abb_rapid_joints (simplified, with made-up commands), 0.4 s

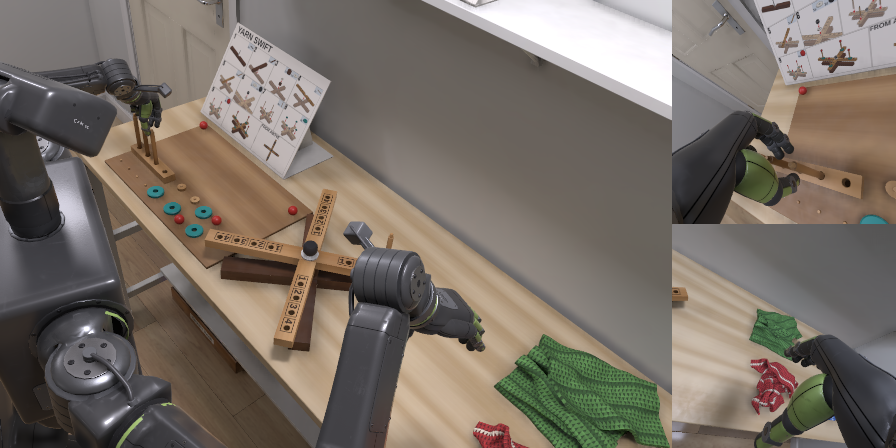R joints 85 66 -50 113 -104 97 -140, 458 -314 367, 0 0 -100, 100 0 0, 96, tips 15 -12 123, 21 106 124, 4 106 125, -13 107 122, -28 104 102. L joints 102 113 -106 103 55 -62 55, 294 664 148, -1 0 -100, -57 -82 0, 25, tips 15 -27 124, 24 -67 126, 6 -67 125, -10 -40 66, -22 -39 59. Torso joints 436. Base. Camera 74 -659 1023, 39 63 -67, 89 -45 9
T_ROB_R: MoveAbsJ [85.5,65.9,-49.9,112.6,-104.1,97.0,-139.9], v10, fine, tool0;
T_ROB_R: g_MoveTo 96.0;
T_ROB_R: Set_thumb [15.0,-12.0,123.1];
T_ROB_R: Set_index [21.1,105.7,124.2];
T_ROB_R: Set_middle [4.0,106.3,125.3];
T_ROB_R: Set_ring [-12.5,106.7,121.6];
T_ROB_R: Set_little [-28.1,104.4,102.2];
T_ROB_L: MoveAbsJ [101.5,112.7,-105.9,102.8,54.7,-62.2,54.8], v10, fine, tool0;
T_ROB_L: g_MoveTo 24.8;
T_ROB_L: Set_thumb [14.8,-27.2,124.1];
T_ROB_L: Set_index [23.8,-66.7,125.5];
T_ROB_L: Set_middle [6.3,-67.3,125.2];
T_ROB_L: Set_ring [-9.7,-40.0,65.8];
T_ROB_L: Set_little [-21.5,-38.8,59.3];
Set_torso [435.8];
Set_base [0.0,0.0,0.0];

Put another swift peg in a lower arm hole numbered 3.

T_ROB_L: MoveAbsJ [100.4,112.1,-109.9,102.0,52.6,-57.9,58.0], v80, fine, tool0;
T_ROB_L: g_MoveTo 25.3;
T_ROB_L: Set_thumb [14.7,-27.3,124.1];
T_ROB_L: Set_index [23.7,-66.4,125.3];
T_ROB_L: Set_middle [6.6,-67.5,125.1];
T_ROB_L: Set_ring [-9.7,-40.0,65.6];
T_ROB_L: Set_little [-21.2,-38.9,58.9];
Set_base [0.0,-0.1,0.0];
